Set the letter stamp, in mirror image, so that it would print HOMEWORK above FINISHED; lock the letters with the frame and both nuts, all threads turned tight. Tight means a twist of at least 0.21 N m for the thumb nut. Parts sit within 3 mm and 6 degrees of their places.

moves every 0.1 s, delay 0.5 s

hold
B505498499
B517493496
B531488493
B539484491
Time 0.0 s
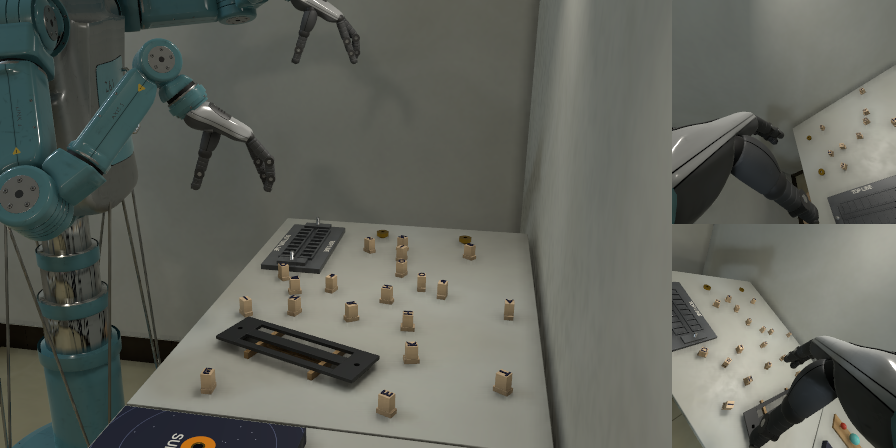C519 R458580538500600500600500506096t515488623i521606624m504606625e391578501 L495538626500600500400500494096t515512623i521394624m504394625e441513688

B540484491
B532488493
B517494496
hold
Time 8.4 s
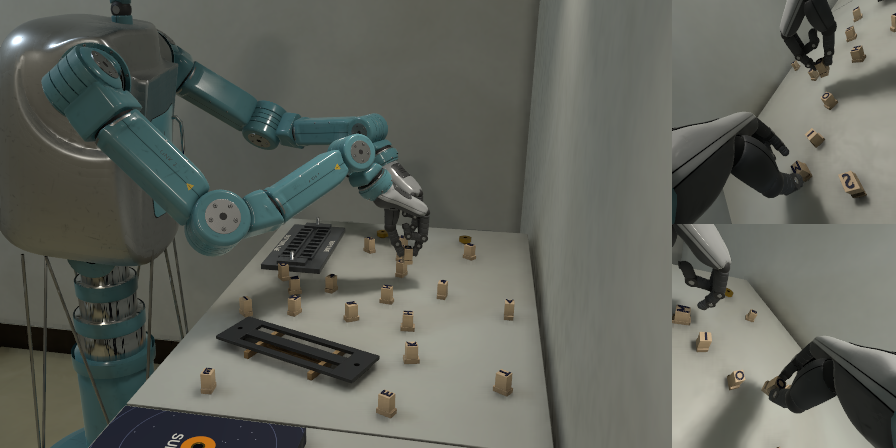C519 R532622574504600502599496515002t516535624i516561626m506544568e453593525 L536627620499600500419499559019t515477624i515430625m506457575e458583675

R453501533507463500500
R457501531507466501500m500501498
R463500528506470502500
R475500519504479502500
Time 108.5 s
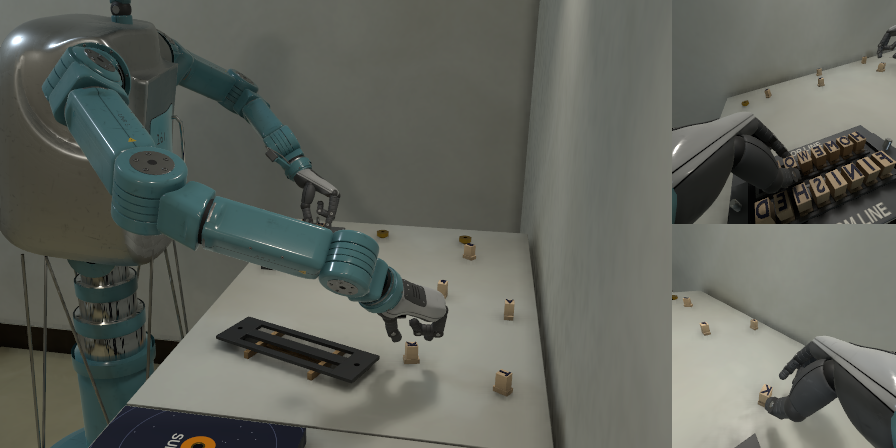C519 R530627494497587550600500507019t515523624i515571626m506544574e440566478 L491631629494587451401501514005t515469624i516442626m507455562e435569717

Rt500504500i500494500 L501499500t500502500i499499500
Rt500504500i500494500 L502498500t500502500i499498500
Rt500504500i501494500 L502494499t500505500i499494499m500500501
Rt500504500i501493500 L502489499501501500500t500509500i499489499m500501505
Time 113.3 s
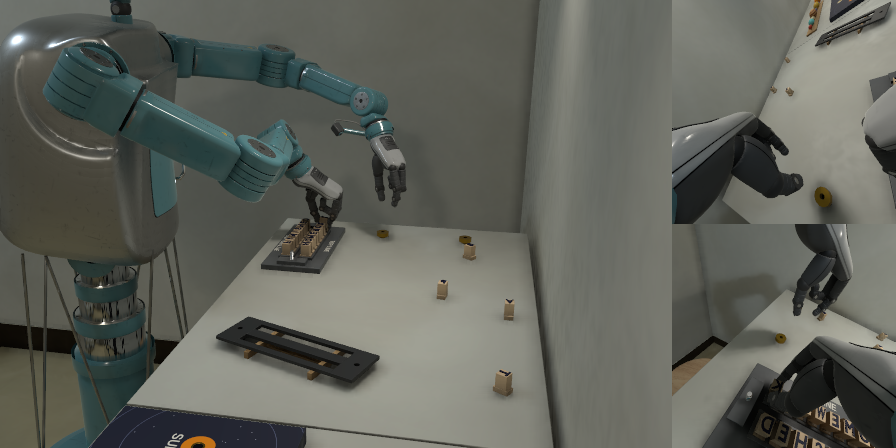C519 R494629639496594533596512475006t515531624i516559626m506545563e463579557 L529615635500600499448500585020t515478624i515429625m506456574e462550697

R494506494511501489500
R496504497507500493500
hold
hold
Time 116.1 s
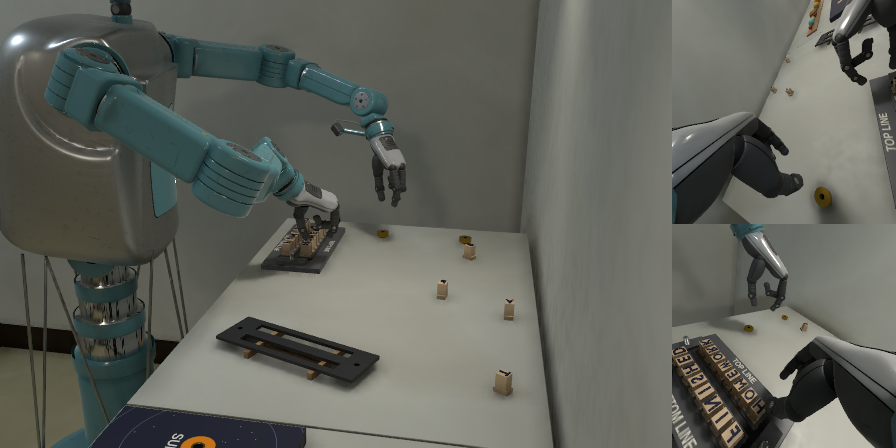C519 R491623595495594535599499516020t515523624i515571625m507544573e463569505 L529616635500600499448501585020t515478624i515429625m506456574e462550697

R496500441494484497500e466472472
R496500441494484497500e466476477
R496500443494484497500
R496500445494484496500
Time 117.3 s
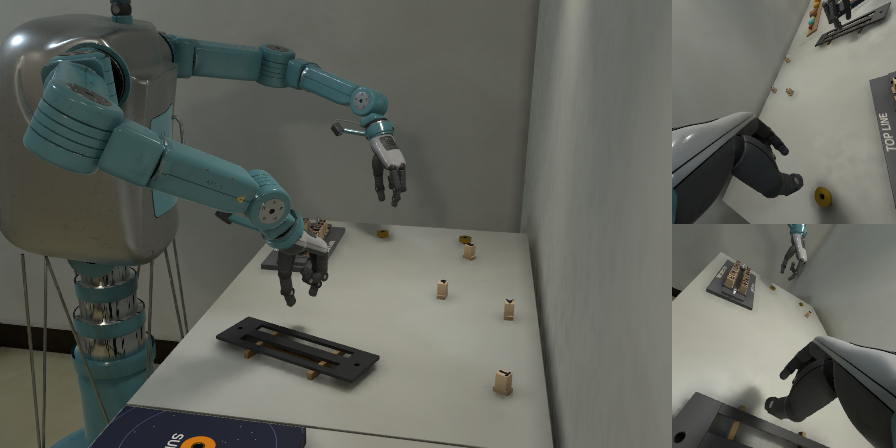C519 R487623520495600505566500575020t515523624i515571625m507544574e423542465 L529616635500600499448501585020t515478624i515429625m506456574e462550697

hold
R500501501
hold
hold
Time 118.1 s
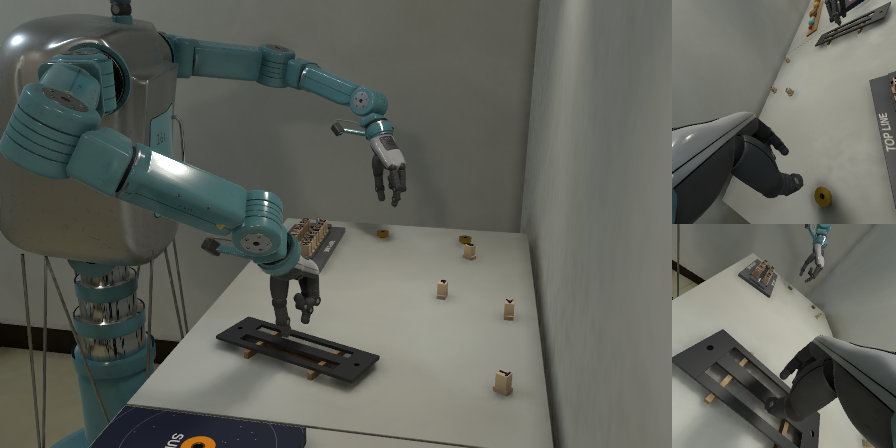C519 R486626503499600500553500585020t515523624i515571625m507544574e416543463 L529615635500600499448500585020t515478624i515429625m506456574e462550697

Lt501522496i506482498m501447528
Lt500512497i505489497m502461509
Lm502480500
hold
hold
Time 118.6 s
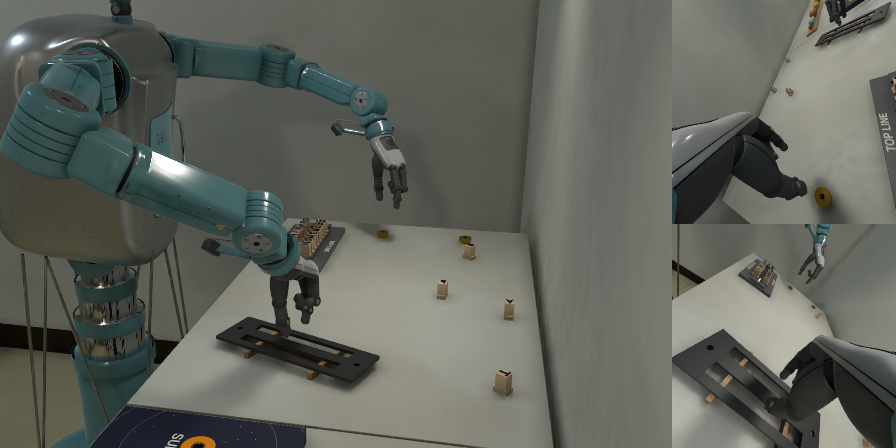C519 R486626503499600500553500585020t515523624i515571625m507544574e417543463 L529615635500600499448500585041t515491626i517415627m505453597e462550697

hold
Rt500495501i501506502m499500506
Rt500483502i502515502m498504524
Rt500474501i505525501m497534546
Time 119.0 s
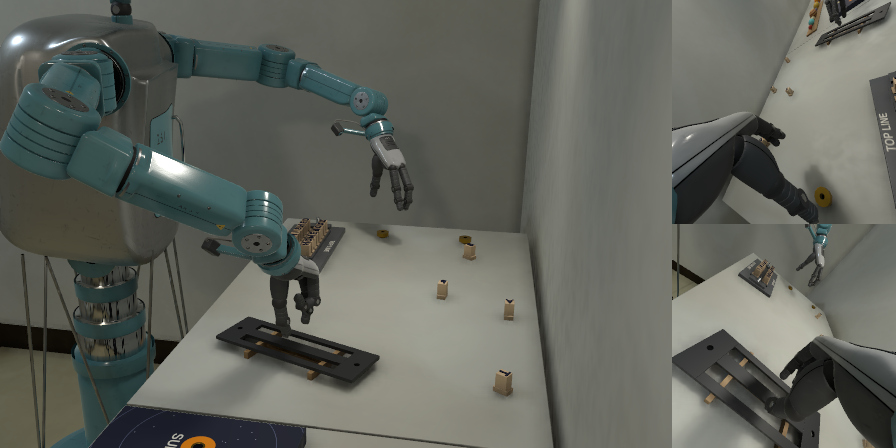C519 R486626503499600500553500585020t515523624i515571625m507544574e417543463 L529615635500600499448500585096t515512623i523398625m506398626e462550697

Rt500473499i505527498m500556545
Rt500479497i506519498m502553527
Ri505510498m501532506
Rm501516499
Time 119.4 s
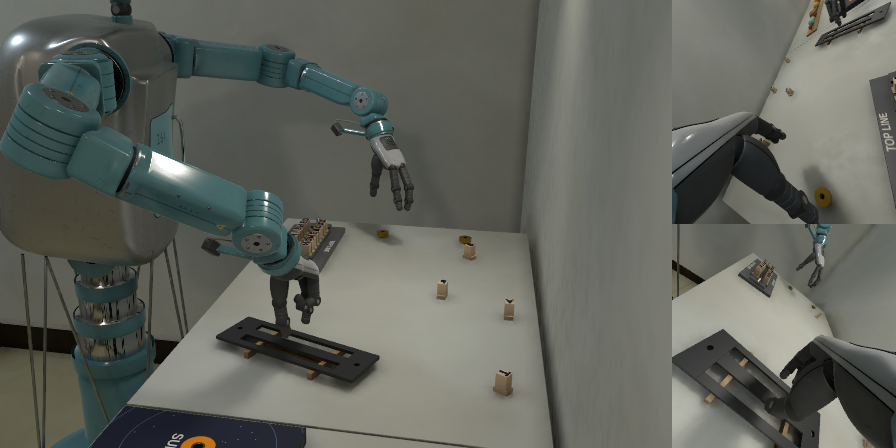C519 R486626503499600500553500585023t515521625i515575626m506543577e417543463 L529615635500600499448500585096t515512623i523398626m507394626e462550697

hold
hold
R500504500t500501501i500498501m500499500 Lt500496502i501502500m500505500
R499510500500500499500m500498500 Lt500490502i501507500m500510500
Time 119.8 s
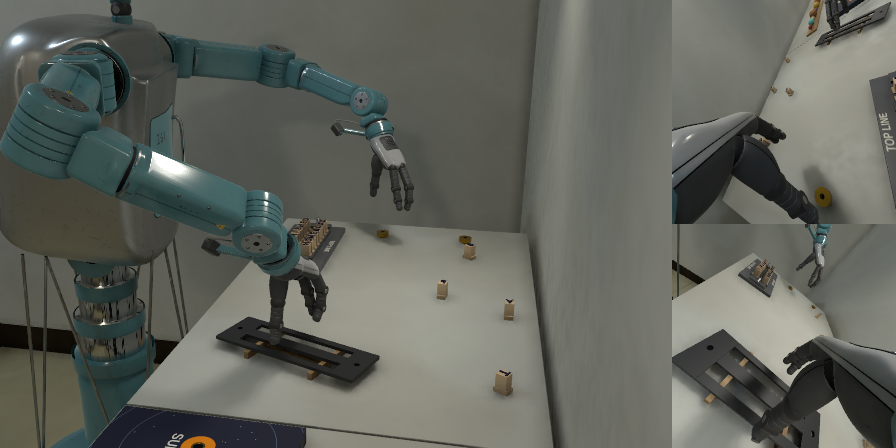C519 R486626503499600500553500585093t515491624i522603625m506595626e417543463 L529615635500600499448500585096t515512623i523398626m507394626e462550697

R499517500 Lt500489502i501508500m500511500
R500522499 Lt500487501m500511500
R500519500 Lt500491500i500507499m500512500
R500513500 Li500509499m500512500
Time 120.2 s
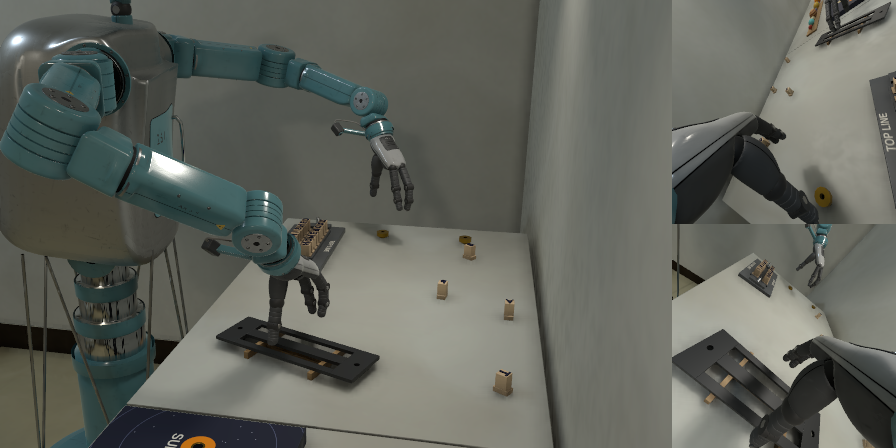C519 R486626503499600500553500585096t515488623i524606624m506606625e417543463 L529615635500600499448500585096t515512623i523399626m507394626e462550697

R500506500 Lt500497498i500509499m500512500
Lt500493499i500511500m500512500
Lt500490500i500505500m500505500
Lt500489500i500505500m500506500
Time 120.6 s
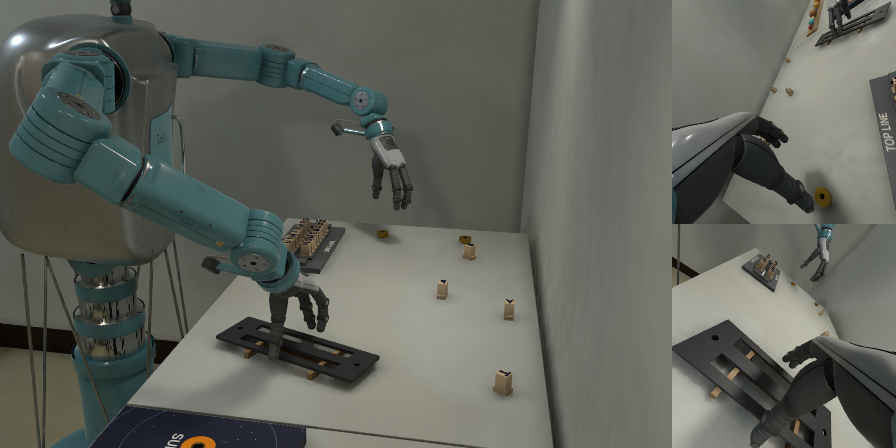C519 R485634503500600500553500585096t515489623i524604625m506604625e419545464 L529616635500600499448500585076t515499626i524408626m507407625e462550697

Lt501500500i500501500m500501500
Lt500498500i500504500m500505499
Lt500499500i500503500m500501500
Rt500502501m500499500 Lt500495500
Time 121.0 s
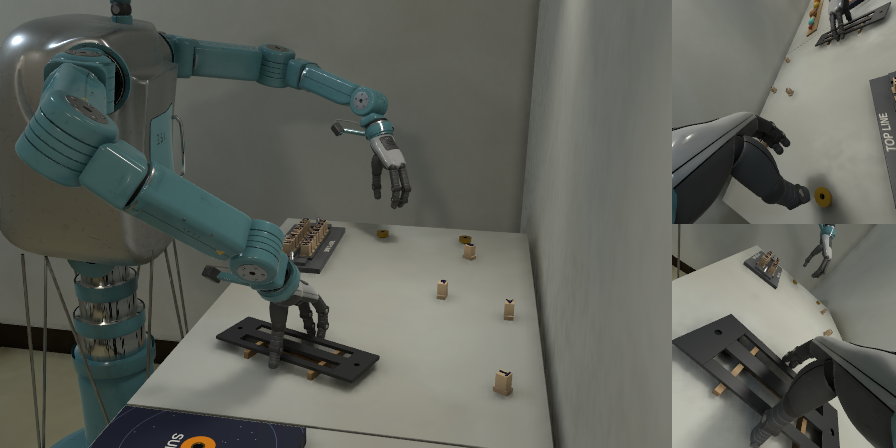C519 R485636503500600500553500585096t515490623i524604625m506604625e421546464 L529615635500600499448500585056t515492624i524420625m507422626e462550697

Rt500507501i500495500m500495500 Lt500495500
Li500503500m500502500
Rt500504500i500495500m500495500 Lt500491499i499505500m500505499
Rt500503500i500495500m500495500 Lt500499500i499500500m500499500
Rt500504500i500494500m500495500 Li500498500m500498500
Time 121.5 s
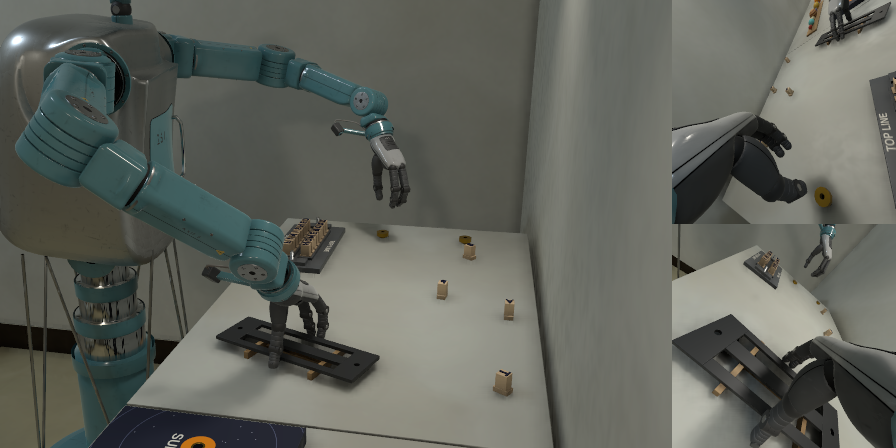C519 R485636503500600500553500585096t515490623i524604625m506604625e421546464 L529615635500600499448500585045t515486625i524425625m507426625e462550697

Rt500504500i500495500m500495500
Rt500499500i501500500m500495500
Rt500501500i500499500m500499500
Rt500512501i500494501m500496500
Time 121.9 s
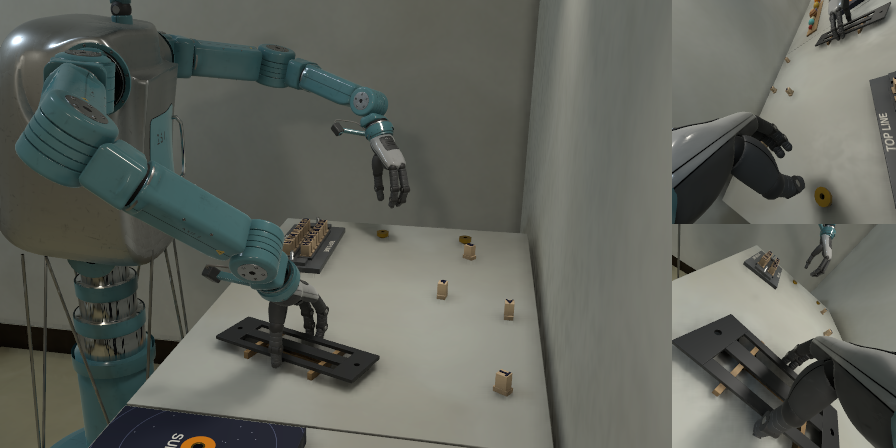C519 R485636503500600500553500585087t515497625i524598625m506599625e421546464 L529615635500600499448500585035t515479624i524428625m507428625e462550697

Rt501525501i499488501m500491500
Rt501530500i499485501m500487500
Rm500487499
Rt501528499i499485500m500486499
hold
R500496500
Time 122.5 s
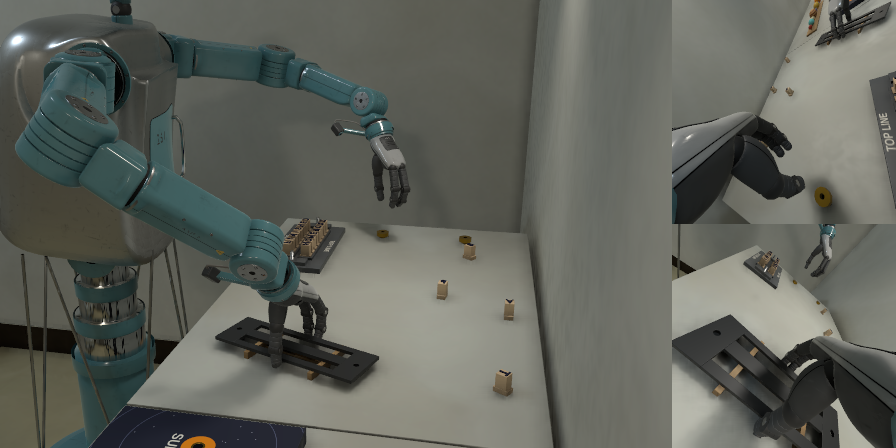C519 R485636503500600500553500585081t515498624i524594625m506594625e421546464 L529615635500600499448500585040t515481625i524425625m507425625e462550697

R500489500
R500478503500501500500
R500470508500502500500
R500470519500506500500
R500478532500510500500
R500488542500512501500
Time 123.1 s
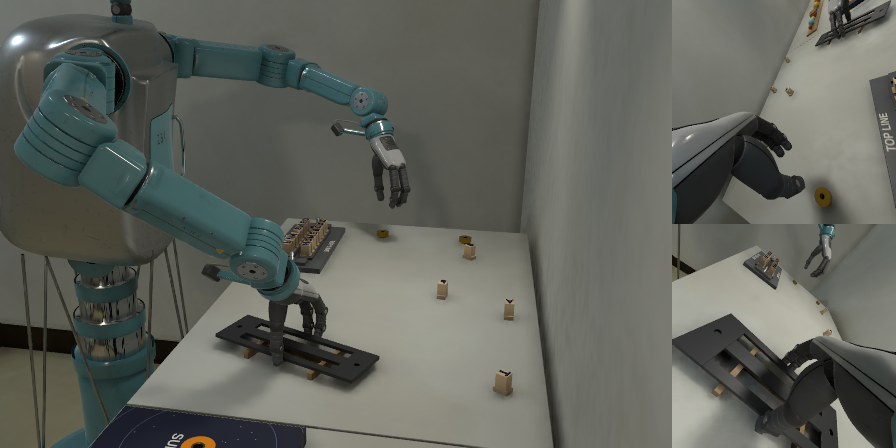C519 R485635503500600500553500585078t515500625i524593625m506594625e420546464 L529616635500600499448500585040t515481625i524425625m507425625e462550697

R500495545500513501500
R500499546500514500500
R499500547501514500500
R500499549501515500500e529513510
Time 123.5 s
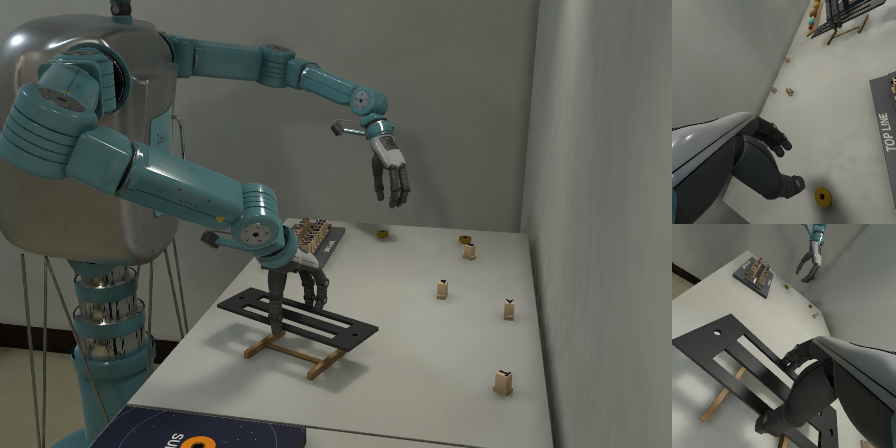C519 R485624509500600500558500581078t515500625i524593625m506594625e416543463 L529615635500600499448500585040t515481625i524425625m507425625e462550697

R500499550501516500500e535517515
R501500550501516499500
R501499550500515499500
R500499550500515500500
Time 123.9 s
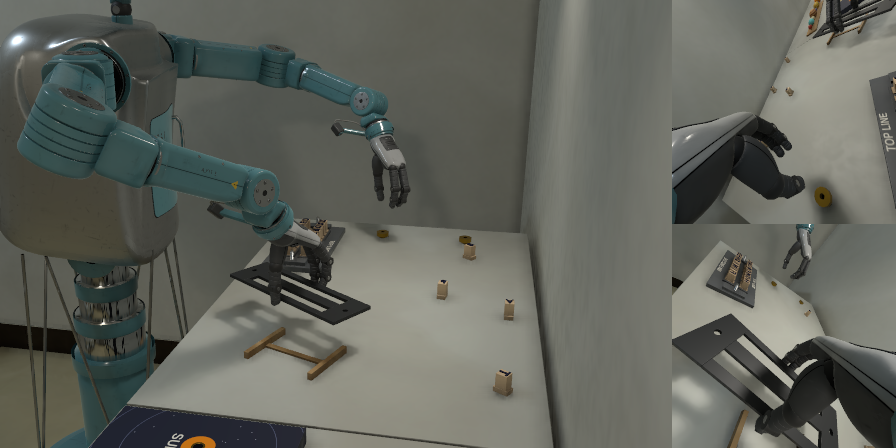C519 R485622528500600499572501569078t515500625i524593625m506594625e421543464 L529616635500600499448500585040t515481625i524425625m507425625e462550697

R500499550501516500500
R500500551501516500500e544522548
R500500550500515500500e541520555
R500500550499515500500e536520559
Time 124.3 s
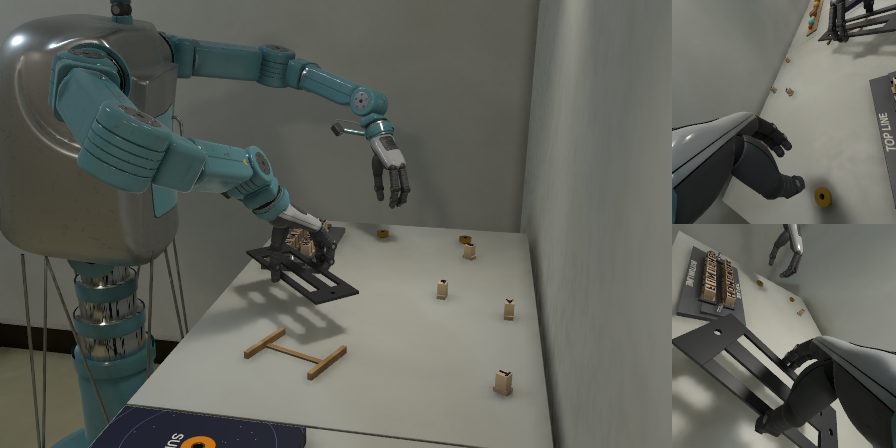C519 R485622550500600500586500551078t515500625i524593625m506594625e436550471 L529616635500600499448500585040t515481625i524425625m507425625e462550697

R499500550500515500500e529520562
R499500550500515500500e523514564
R500499550500515500500e517510566
R500499551500514499500e511509566
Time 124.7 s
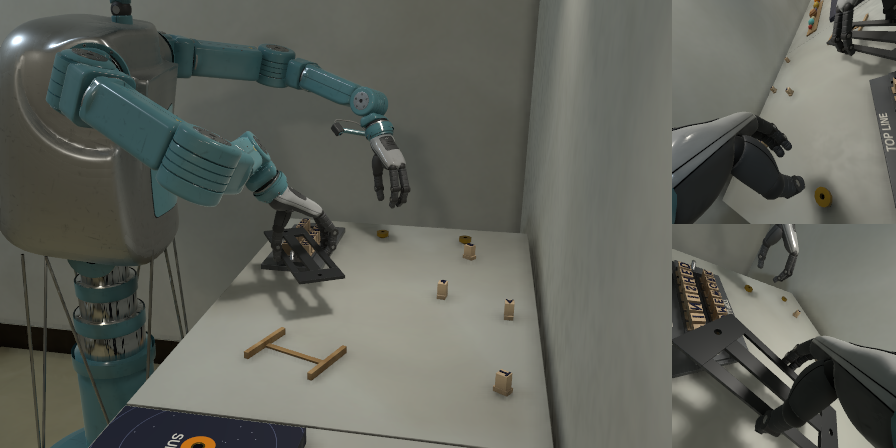C519 R485622571500600500595500530078t515500625i524593625m506594625e455560488 L529615635500600499448500585040t515481625i524425625m507425625e462550697

R499500551500514499500e504510565
R499501548500514500500e498509561
R499504542500512500500e491512552
R500507533500509500500
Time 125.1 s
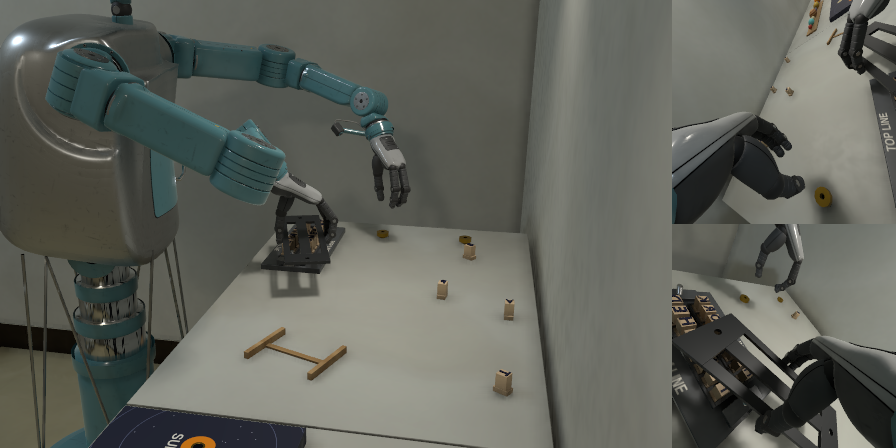C519 R484622593499600500600501508078t515500625i524593625m506594625e468567514 L529615635500600499448500585040t515481625i524425625m507425625e462550697

R500512519501505499500
R500512508501502499500
R500507502
R500502501500500500500
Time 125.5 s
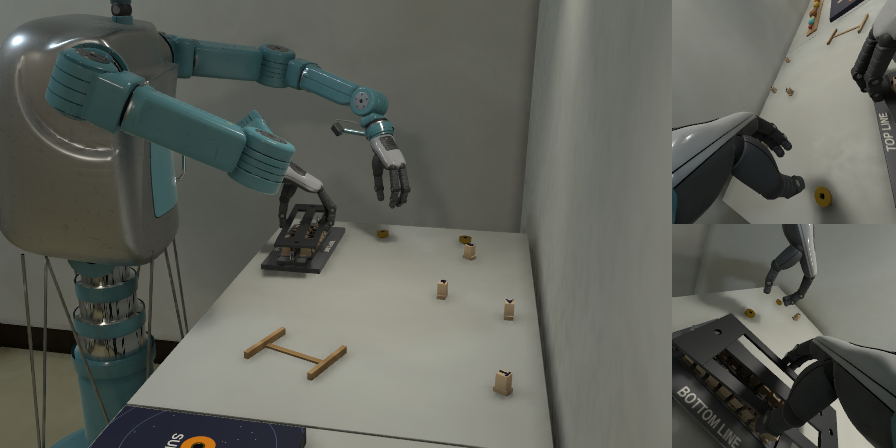C519 R484623616500600499599500485078t515500625i524593625m506594625e469573547 L529615635500600499448500585040t515481625i524425625m507425625e462550697

hold
hold
R500500500
R500502500499501500500
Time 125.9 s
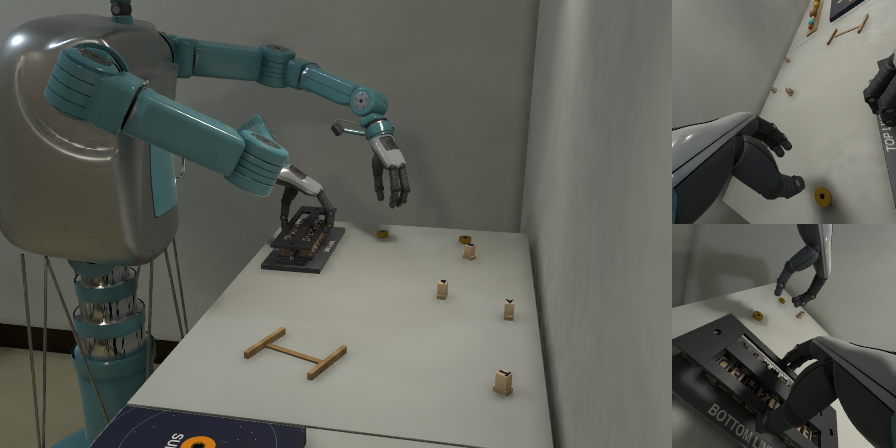C519 R484627621500600500598500480078t515500625i524593625m506594625e466575553 L529616635500600499448500585040t515481625i524425625m507425625e462550697

R499503500
R499504500
R500504500
R500504500
R500504500t502528499i499485501
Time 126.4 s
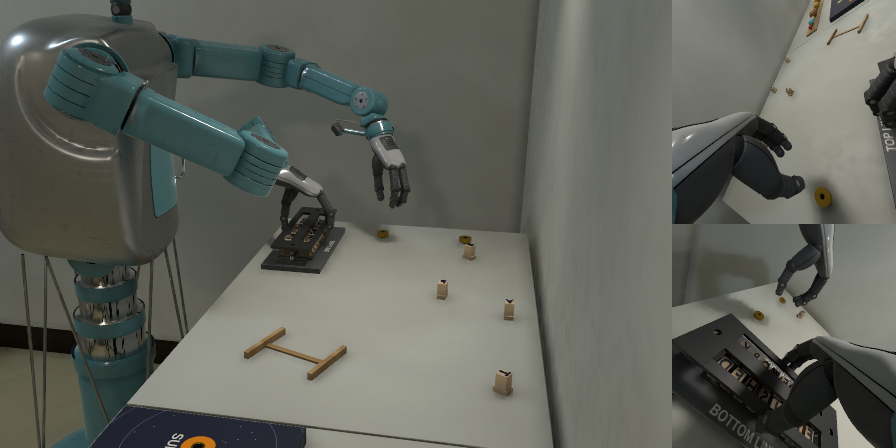C519 R484627621500600500598500480078t515500625i524593625m506594625e466576553 L529615635500600499448500585040t515481625i524425625m507425625e462550697

R500504500
hold
hold
hold
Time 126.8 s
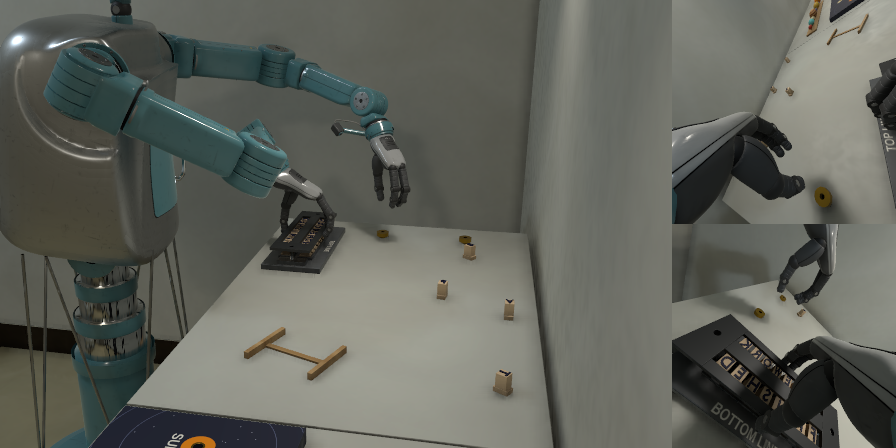C519 R484629621500600499598500479078t515500625i524593625m506594625e465576554 L529616635500600499448500585040t515481625i524425625m507425625e462550697

R500502500
R500505500e496507500
R500507500e494510500
R500507500e494509500
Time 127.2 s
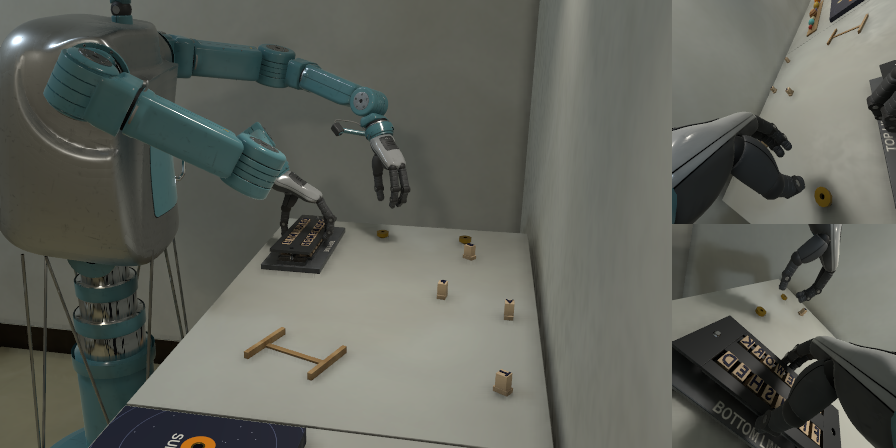C519 R484631621500600499598500479078t515501625i524593625m506594625e465577554 L529615635500600499448500585040t515481625i524425625m507425625e462550697

R500505500
R500504500
R500503500
hold
hold
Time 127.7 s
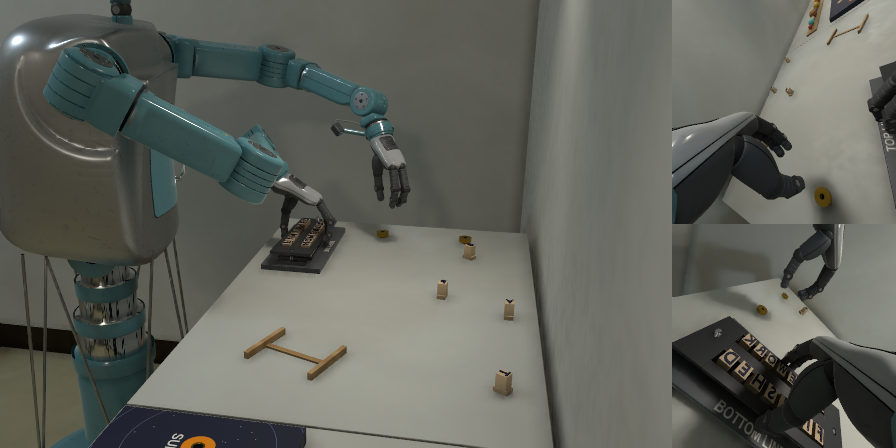C519 R484632621500600499598500479078t515501625i524593625m506594625e463579554 L529616635500600499448500585040t515481625i524425625m507425625e462550697

Rt502521500i499488500m499490499
R500500500t500507501i500496501m500496500
Rt500499500i500501500m500501500
Rt500499500i500501500m500501500
